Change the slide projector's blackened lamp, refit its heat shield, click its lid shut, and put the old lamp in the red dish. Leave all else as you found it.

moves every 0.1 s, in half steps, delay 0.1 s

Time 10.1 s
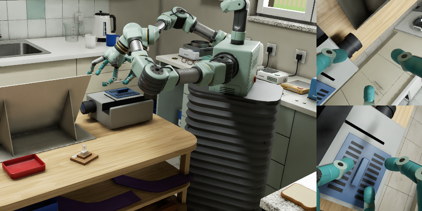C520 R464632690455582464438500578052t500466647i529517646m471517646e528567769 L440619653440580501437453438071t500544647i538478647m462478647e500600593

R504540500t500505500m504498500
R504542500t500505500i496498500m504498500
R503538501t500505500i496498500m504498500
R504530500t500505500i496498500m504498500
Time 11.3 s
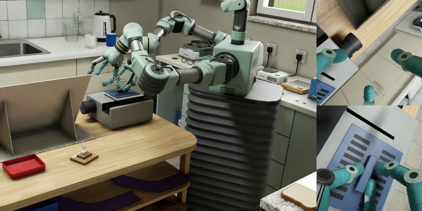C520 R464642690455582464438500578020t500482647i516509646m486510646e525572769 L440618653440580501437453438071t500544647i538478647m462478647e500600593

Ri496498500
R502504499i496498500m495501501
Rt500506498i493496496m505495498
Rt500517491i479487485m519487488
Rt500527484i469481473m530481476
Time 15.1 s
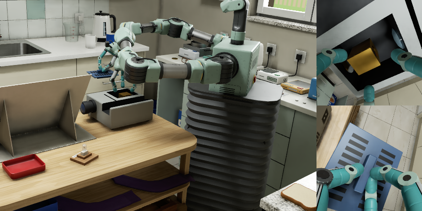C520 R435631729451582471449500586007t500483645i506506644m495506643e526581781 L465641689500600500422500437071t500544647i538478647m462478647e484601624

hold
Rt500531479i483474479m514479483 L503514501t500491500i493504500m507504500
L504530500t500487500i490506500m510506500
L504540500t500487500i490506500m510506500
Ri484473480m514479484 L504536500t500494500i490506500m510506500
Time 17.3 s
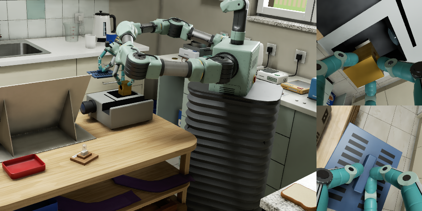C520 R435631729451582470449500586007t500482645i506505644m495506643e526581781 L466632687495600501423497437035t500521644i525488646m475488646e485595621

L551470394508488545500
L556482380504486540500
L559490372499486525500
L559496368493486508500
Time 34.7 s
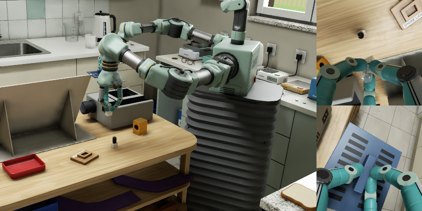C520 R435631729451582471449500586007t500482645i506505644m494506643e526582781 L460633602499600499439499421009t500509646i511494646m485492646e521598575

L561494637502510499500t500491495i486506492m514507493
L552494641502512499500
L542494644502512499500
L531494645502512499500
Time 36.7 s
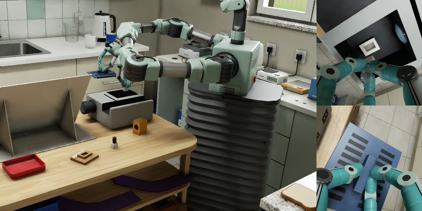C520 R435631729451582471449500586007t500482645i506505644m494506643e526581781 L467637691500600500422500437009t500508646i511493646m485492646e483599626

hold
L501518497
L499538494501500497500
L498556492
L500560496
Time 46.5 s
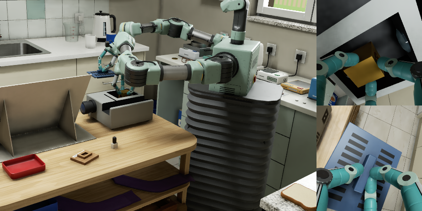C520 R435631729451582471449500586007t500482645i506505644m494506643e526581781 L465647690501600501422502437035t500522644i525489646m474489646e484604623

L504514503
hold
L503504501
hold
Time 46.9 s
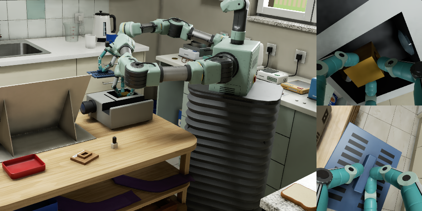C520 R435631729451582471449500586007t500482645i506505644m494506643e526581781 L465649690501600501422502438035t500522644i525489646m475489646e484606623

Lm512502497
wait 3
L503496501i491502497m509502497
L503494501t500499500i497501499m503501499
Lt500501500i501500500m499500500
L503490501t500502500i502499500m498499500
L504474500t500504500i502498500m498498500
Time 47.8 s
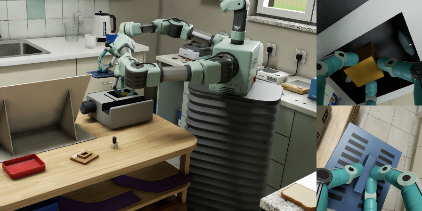C520 R435631729451582471449500586007t500482645i506505644m494506643e526582781 L465649690501600502422502437037t500522645i526489646m473488646e484606623

L505454496t500505500i503497500m497498500
L504440471497502504500t500509501i505495500m496496500
R506496499 L505438440494504510500t500509501i503496500m497496500
R517494485500498500500 L505450404492506515500t500507502i502497501
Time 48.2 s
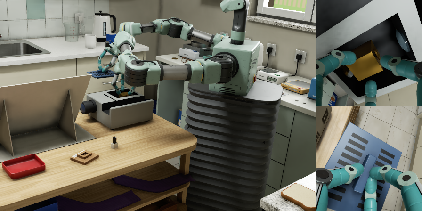C520 R435631729451582471449500586007t500482645i506505644m494506643e526581781 L465644689501600501422501437047t500528645i529486646m470486646e484602623

R532492465501496502500e504480494 L506464378489508519500m500498500
R550490438503494501500e506470488 L506478360489508519500
R567492417503492501500 L508486354487508519500t500501500i500499500
R581496400503492501500 L507492353487508519500
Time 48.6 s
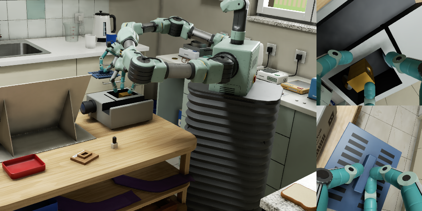C520 R438631725451582470448500585007t500482645i506505644m494506643e526579781 L465638672492600497420492441055t500535647i531483647m469483646e490596609

R589500389503490501500t499531478i490477486m510478487 L506498355487508519500
R592506385503490501500t500526484i494481490m505482491 L506502353487508519500
R592510385501490502500t500525485i494481491m505483492 L506504353487508519500
R583516396501490502500 L507506353485508520500
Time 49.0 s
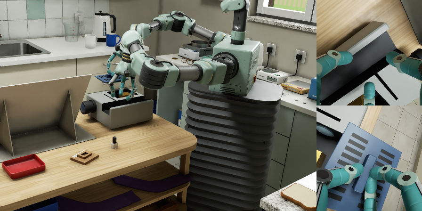C520 R450631708452582469444498583007t500482645i507505644m494506643e527572777 L465638649481598491419480445056t500536647i531482647m469483646e502596591

R572522410501492502500t500527483 L506508353485508520500
R553530435500492500500 L506514355485508520500
R536534459 L507520357484508518500
R521528479 L506530360484508518500
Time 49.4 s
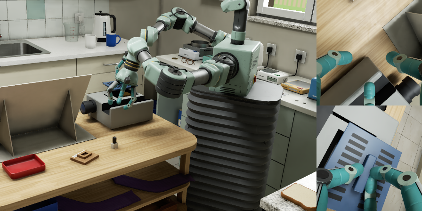C520 R461634693452582468440497580007t500482645i507506644m494506643e527568769 L465639626470594486420467450056t500536647i531482647m469483646e519598576

R512516492500498500500 L506538369486508518500
L506548386488508517500
L506554411489506514500
L506556442490504511500
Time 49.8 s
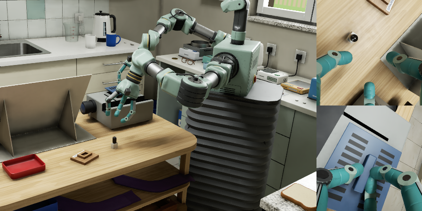C520 R463638690453582467439497579007t500482645i507506644m494506643e526569768 L465645605461590480421457457056t500536647i531482647m469482646e537602567

L504552467494502510500
L503536488496502506500
L505520496
hold
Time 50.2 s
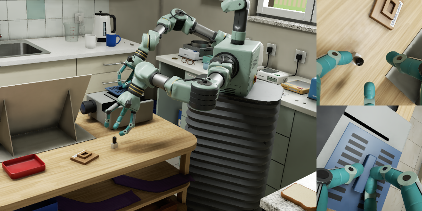C520 R463638690453582467439497579007t500482645i507506644m494506643e526569768 L466654597456587478423451460056t500536647i531482647m469482646e544603564

hold
hold
hold
hold
hold
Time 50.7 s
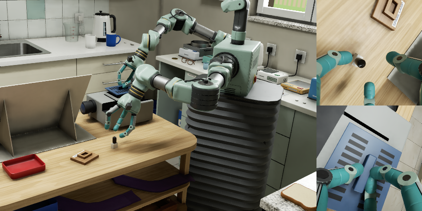C520 R463638690453582467439497579007t500482645i507506644m494506643e526569768 L466655597456587478423450460056t500536647i531482647m469482646e545603564

L501496502
hold
L500496500
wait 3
R504502503e498500492
R504508503e498502492
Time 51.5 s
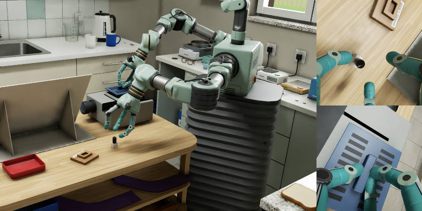C520 R463638690453582467439497579007t500482645i507506644m494506643e526569768 L465655597456587478423450460056t500536647i531482647m469482646e545603564

R504512503499500503500e497504493
R503512501e496508495
R504510500e496510495
R504508500e495510494
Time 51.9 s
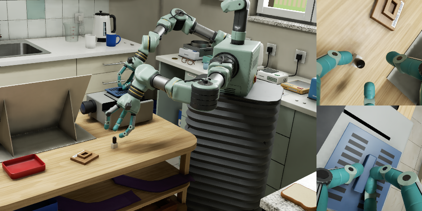C520 R463640690453581467439497579007t500482645i507506644m494506643e526569767 L465655597456587478423450460056t500536647i531482647m469482646e545603564

R505510502e494514496
R504510503
R504514503
R503516501
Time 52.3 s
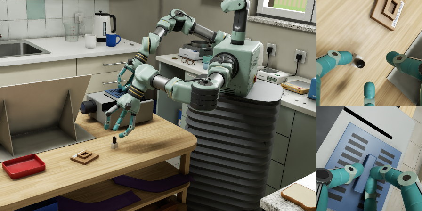C520 R463642690452581467439496579007t500482645i507506644m494506643e526570767 L465655597456587478423450460056t500536647i531482647m469482646e545603564

R503518501t500528483i492480489m507482491
R503522501t500530481i488478486m510480488
R503522501t500531479i485477483m513478485 L501498502
R503522501t500532477i483476481m514478483
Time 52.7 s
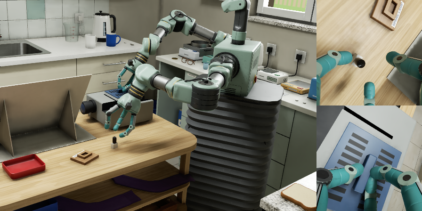C520 R463643690452581466439497579007t500482645i507506644m495506643e526571767 L466654597455587478423450460056t500536647i531482647m469482646e545603564

Rt500529482i471482472m525483475
Rt500529483
R503518501504500498500
R504518503
R504516503
R504510503
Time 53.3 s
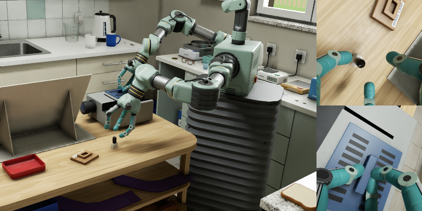C520 R464643690452581466439497579007t500484644i506507644m496507642e525571767 L466654597456587478423450460056t500536647i531482647m469482646e544603564

R504504503
R504496503
R504492503
R504490503
hold
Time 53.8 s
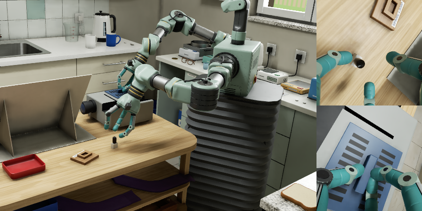C520 R464643690453581466439497579007t500483645i506507644m496507642e526571767 L465655597456587478423450460056t500536647i531482647m469482646e544603564

hold
hold
R504490503t500522488i478484481m519485483 L504506503t500496500i496502500m503501500
R504488503t500508497i492494495m507495496 L505516502498500501500t500495500m504502500
Rt500499500i501500500m500501500 L505528502t500495500i495503500
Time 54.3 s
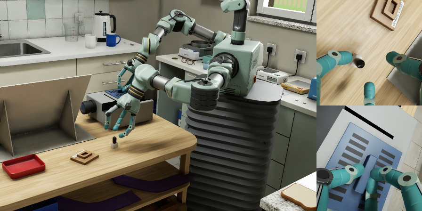C520 R464643690453582467439497579007t500483645i506507644m495507642e526570767 L465655597456587478423450460054t500535647i531482647m470483646e545603564

R504486503t500498500i502501500m499501500 L505534502t500495500i496503500m503502500
R503488501t500498499i503502499m498501499 L504534503t500495500i496503500m503502500
R503488501t500497499i503502499m497501499 L504532503t500495500i495503500m503502500
R503474501t500487500i515508501m485507502 L503524501t500495500i495502500m503502500
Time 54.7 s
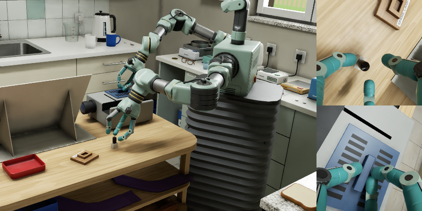C520 R464641690452581467439496579013t500480646i508508644m493509643e526569767 L466660597455587477423450461042t500528646i525486647m474485646e544603564

R505452502t500479501i524511502m476511503 L503518501t500495500i495502500m503502500
R519426511t500474501i528514502m471514503 L503512501t500495500i495503500m503502500
R535410523t500478501i525512502m474512502 L503506501t500495500i495503500m503502500
R564412542t500488500i516508501 Lt500495500i495503500m503502501
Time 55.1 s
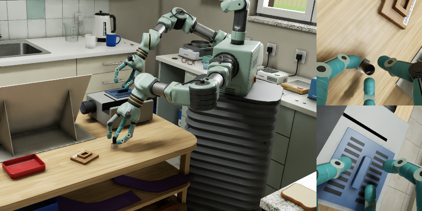C520 R464636691452581467439496579058t500459646i530518646m471518646e527566768 L466664597456587477423450461031t500522646i519489647m477487646e544603564

R586424561t500496500 Lt500495500i495503500m503502501
R606444574 Lt500495500i495503500m504502500
R613460579 Lt500495500i495503500m505503500
R606470574 Lt500495500i495503500m505503500
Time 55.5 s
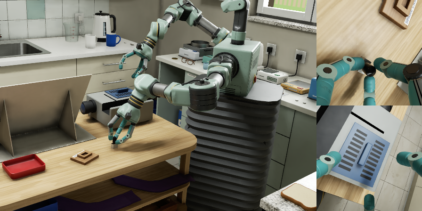C520 R474624698452581467439496579089t500447647i545526647m455526647e536555777 L466664597455586477423450461019t500515647i514492647m481489647e544603564

R595478565 L503498501t500495500i495503500m505502500
R577484554 Lt500498499i496502498m503501498
R560488542 Lt500495497i492504495m507504496
R539492526 Lt500492495i489506492m511506493
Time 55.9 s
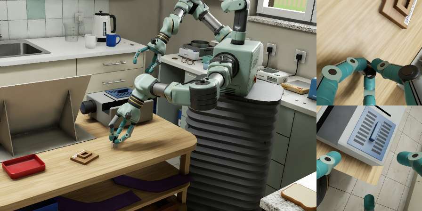C520 R490620709452581467439496579089t500447647i545526647m455526647e546548789 L466664597455586477423450461013t500512647i511494648m484491648e544603564

R522494514 Li489506493m512506494
hold
hold
Li490504495
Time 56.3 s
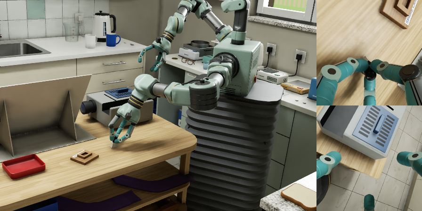C520 R494619712452581467439496579089t500447647i545526647m455526647e549547792 L466664597455587477423450461010t500511646i510495646m484492646e544603564

hold
L503492501
L499474498
L493454494499498503500
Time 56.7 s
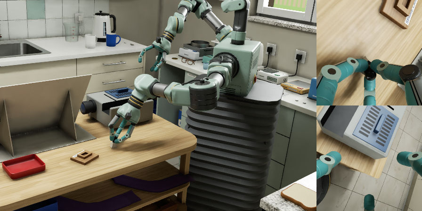C520 R494619712452582467439496579089t500447647i545526647m455526647e549547792 L466664597455587477423450461010t500511646i510495646m484492646e544603564

L470436479498498505500
L445428460495498509500
L416434440494498510500
L399446426494496510500
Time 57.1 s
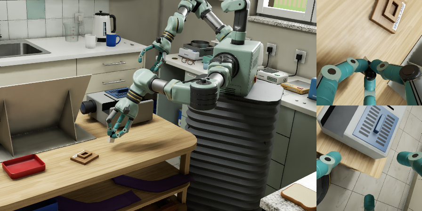C520 R494619712452581467439496579089t500447647i545526647m455526647e549547792 L462657595454585476424448461010t500511646i510495646m484492646e544603564

L385460417494496512500
L381470413494496512500
L380478411493498512500
L380482411493498512500
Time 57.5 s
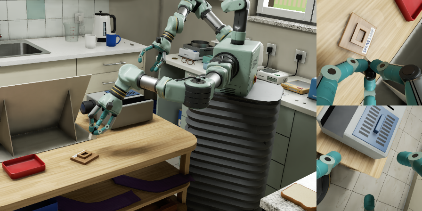C520 R494619712452582467439496579089t500447647i545526647m455526647e549547792 L445650583450582473428443461010t500511646i510495646m484492646e537603566

L380486411493498512500
L378490412493496512500i489503495m512505494
Re497502499 L378494412493496512500e410498554
L382500415493496512500
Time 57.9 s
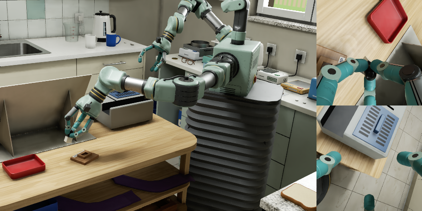C520 R494619712452582467439496579089t500447647i545526647m455526647e549547792 L426648569446579470431438462010t500511646i510495646m484492646e527603571

L394502422493498512500
L407506431493498512500
L430516447494498510500
L452522463495498509500
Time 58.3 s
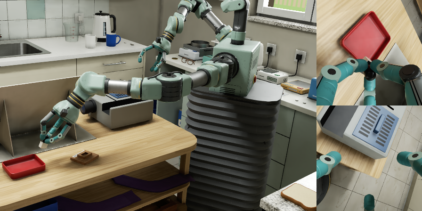C520 R494619712452582467439496579089t500447647i545526647m455526647e550547792 L408649556443575467435434463010t500511646i510494646m484492646e513603581

L473518480
hold
hold
L503498501
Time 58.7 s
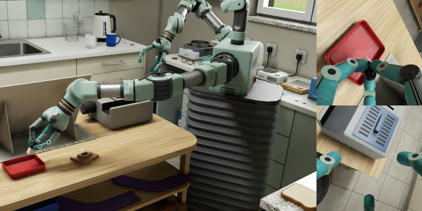C520 R494619712452582467439496579089t500447647i545526647m455526647e550547792 L401652551441572465438431463010t500511646i510494646m484492646e506605587

hold
hold
L499510498
L495524494
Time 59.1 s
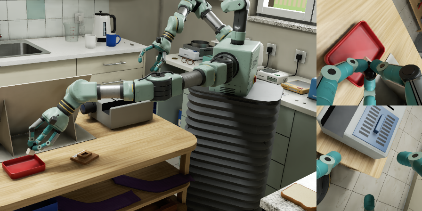C520 R494619712452582467439496579089t500447647i545526647m455526647e550547792 L401653550440572465438431463010t500511646i510494646m484492646e506606587

L493538490
L493544490
L496540495
L501534497
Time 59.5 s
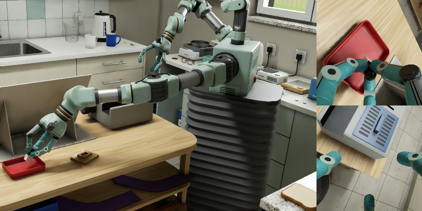C520 R494619712452582467439496579089t500447647i545526647m455526647e550547792 L399659549440572465438431463010t500511646i510494646m484492646e502608591

L504524500
L504514500
L505508502
hold
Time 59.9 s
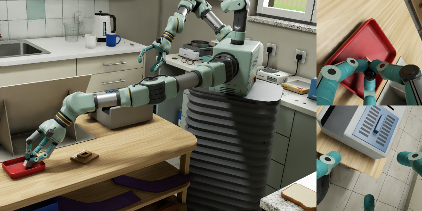C520 R494619712452582467439496579089t500447647i545526647m455526647e550547792 L399663548440572465438431463010t500511646i510494646m484492646e500611594

hold
hold
Lt499495497i489503495m513505494
hold
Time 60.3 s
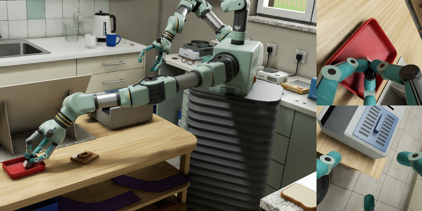C520 R494619712452581467439496579089t500447647i545526647m455526647e550547792 L399663548440572465438430463010t500511646i510495646m484492646e500612595

Lt500496498i492502496m510503496
L506494504t500498500i497501499m503501499
Lt500501500i501499500m499500500
L505492502t500502500i502498500m498499500
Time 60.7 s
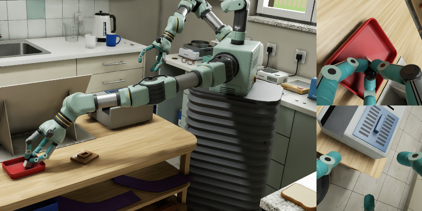C520 R494619712452582467439496579089t500447647i545526647m455526647e550547792 L399663548440572465438431463012t500512646i510495646m483492647e500612595

Lt500503500i503498500m498498500
Lt500504500i504497500m497498500
L506490504t500513500i512493500m490494500
L506472504t500520500i518489500m484490500
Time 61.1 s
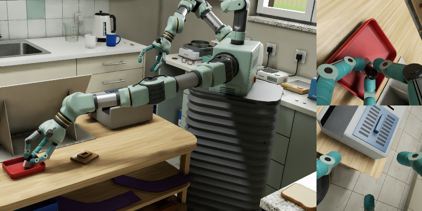C520 R494619712452582467439496579089t500447647i545526647m455526647e550547792 L399663548440572465438431463020t500516646i514492646m480490647e500612595

L509448505t500524500i521487500m481488500
L515418508m488492500
L527398514501500497500t500509500i509495500m496497500
L547398524
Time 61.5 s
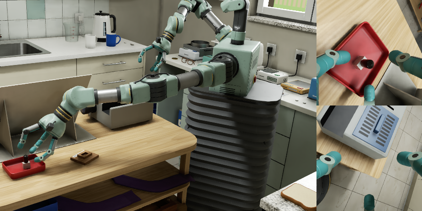C520 R494619712452582467439496579089t500447647i545526647m455526647e550547792 L399656549440572465438431463067t500541646i535479646m462478647e501609592

L568408532
L583426540501500497500
L590442541
L584456542503500496500
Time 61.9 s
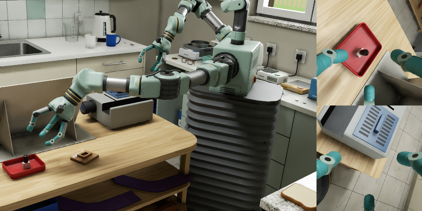C520 R494619712452582467439496579089t500447647i545526647m455526647e550547792 L409643553441573465437432463070t500543646i537479646m463478647e512602581

L573468536
L553478528
L532486516
hold
